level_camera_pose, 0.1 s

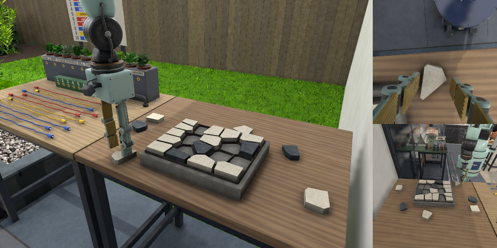R -220 418 704, 0 100 0, -73 0 69, 64. Camera 472, -1 44 90, 100 2 0
R445605426500600500427500569064

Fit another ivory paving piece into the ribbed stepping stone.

hold
